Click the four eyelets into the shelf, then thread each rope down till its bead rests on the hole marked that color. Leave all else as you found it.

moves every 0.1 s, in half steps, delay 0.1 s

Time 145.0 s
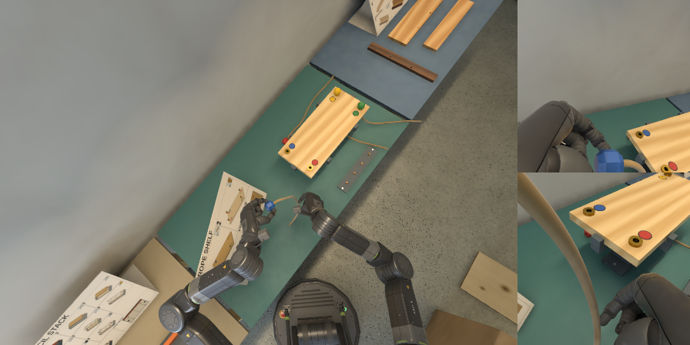C570 R506783307452587499526515595015t515526624i515567626m507544574r490540566l479539559e585770246 L480724296556567548565500424014t516474624i516435625m507455563r490457556l478458551e410728216

hold
R500498500500500502500t500503500i500497500 Lt503482495i502516495
Rt500505500i500495500 Lt503475492i503523491
R500498500500498502500t500505500i500494500 Lt503474492i503524491
Rt500505500i500494500 Lt503473491i504525490
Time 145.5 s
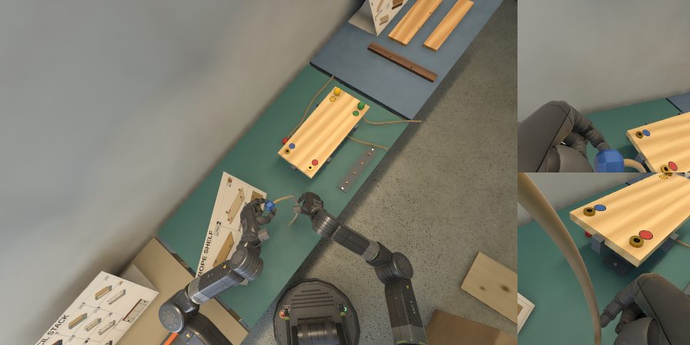C570 R506783308451587499526515595009t515530624i515563626m507544574r490540566l479539559e585770246 L480724296556567548565500424014t516474624i515435625m507455562r490457556l478458551e410728216

Rt500504500i501494500 Lt502473491
Rt500504500i501494500
Rt500505500i501494500
Rt500505500i501494500
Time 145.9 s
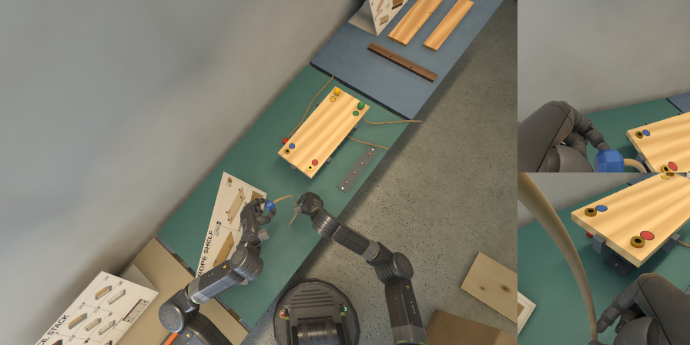C570 R506783308451587499525515596002t515534624i516557626m507544574r490540566l479539559e585770246 L480724296556567548565500424014t517474624i515435625m507455562r490457556l478458551e410728216

Rt500505500i501494499
R503494497502502500500t500505500i501493499 L501494496
R506472499502506500500t500506499i501493498 L494480491
R506446501503510497500t500507499 L486462483498500502500
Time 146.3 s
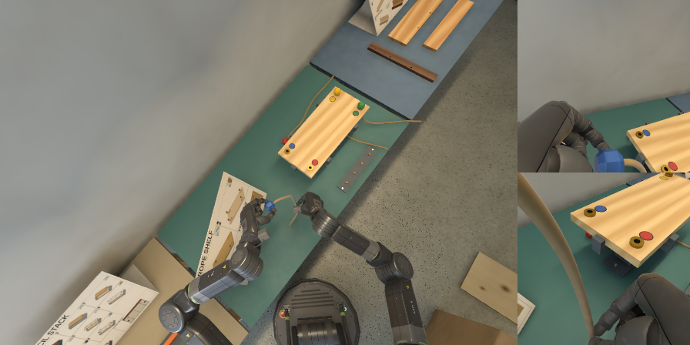C570 R506782308451587500526515595000t515537625i517554626m507544575r490540566l479539559e585770246 L480724296556567548565500424014t517474624i515435625m507455562r490457556l478458551e410728216

R509418502505512495500i500497499 L478444474
R511400504507516494500t501514496i502488496m500499498r500500498l500500499e482438522 L473436469497500505500
R513392505509518494500t502523491i504478491m500500497r500500497l500500497e493412526 L470438467497500505500
R511392506509518492500t503529487i505471486e503390524 L473442469497500503500
